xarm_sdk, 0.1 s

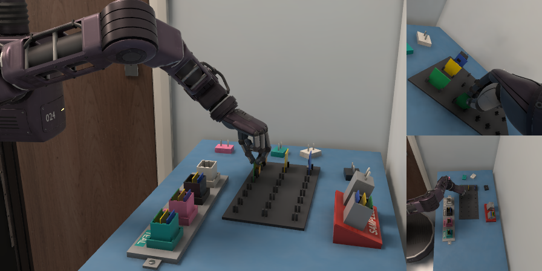R 571 -3 55, 14 -3 -99, 97 -20 14, 0, tips 12 31 104, 20 44 106, 5 45 105, -8 34 55, -18 33 50. Base. Camera 583 -953 400, -13 95 -29, 99 13 -2
arm.set_servo_cartesian([571.3, -2.9, 54.8, 172.0, 0.4, 78.5])
arm.set_gripper_position(3)
arm.move_thumb(12.4, 31.3, 104.2)
arm.move_index(20.3, 43.9, 105.6)
arm.move_middle(5.3, 44.5, 105.3)
arm.move_ring(-7.9, 33.6, 55.3)
arm.move_little(-18.0, 32.9, 49.9)
base.move(0.0, 0.0, 0.0)

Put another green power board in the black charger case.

arm.set_servo_cartesian([571.1, -2.8, 61.7, 172.0, 0.4, 78.5])
arm.set_gripper_position(0)
arm.move_thumb(12.9, 37.3, 102.7)
arm.move_index(19.3, 40.9, 104.5)
arm.move_middle(5.3, 41.4, 104.3)
arm.move_ring(-7.9, 33.6, 55.4)
arm.move_little(-17.9, 32.7, 49.6)
base.move(-0.1, 0.0, 0.0)
